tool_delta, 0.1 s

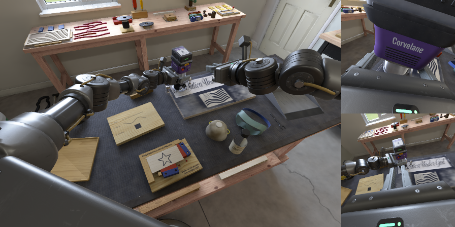R 152 343 508, -39 42 82, 90 -1 43, 17. L 57 538 745, 74 26 62, 64 2 -77, 100. Base. Head 20 50. Camera 669, 0 77 64, 100 0 0

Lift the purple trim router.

R500500500 L500500500500500500460 B500500500
